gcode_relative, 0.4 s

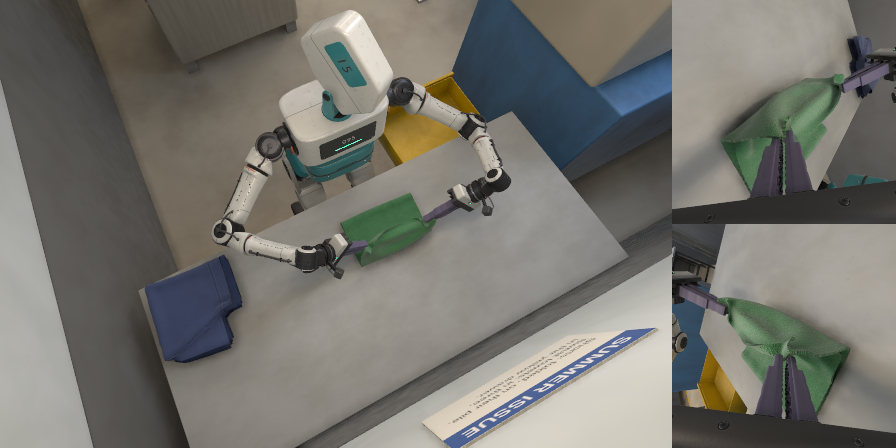R 446 -95 926, -1 75 -66, 20 -64 -74, 5. L 461 155 926, -9 -75 -65, -27 -61 74, 5. Base. Camera 736 -307 2154, -31 13 -94, 44 90 -2

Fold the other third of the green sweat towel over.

T1 G91 G1 X-16.6 Y-1.3 Z-6.5 A0.3 B-7.9 C11.7 S6.8
T2 G91 G1 X-17.2 Y2.9 Z-6.1 A-1.0 B-7.9 C-11.7 S0.0
